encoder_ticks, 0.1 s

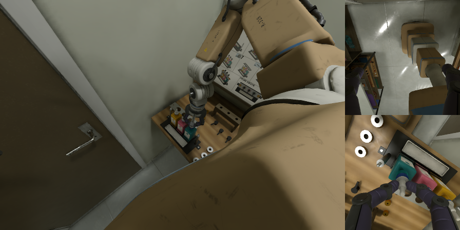R joints -66 145 19 130 -32 -16 134, 255 -333 1015, 1 -1 -100, 87 49 0, 8, tips 0 -13 146, 0 12 147. L joints 143 20 -122 96 -84 57 -119, 332 230 1342, -18 0 -98, 0 -100 0, 126, tips 0 75 146, 0 -74 147. Torso joints 702. Base. Head -40 55. Camera 71 -47 1561, 44 -37 -82, -64 -77 0
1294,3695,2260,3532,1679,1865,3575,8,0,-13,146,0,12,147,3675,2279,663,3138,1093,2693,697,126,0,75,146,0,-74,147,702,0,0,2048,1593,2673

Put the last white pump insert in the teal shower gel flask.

1297,3694,2261,3533,1677,1867,3575,0,0,-6,143,0,2,143,3678,2278,660,3139,1097,2696,698,126,0,75,146,0,-74,147,698,0,0,2048,1594,2673
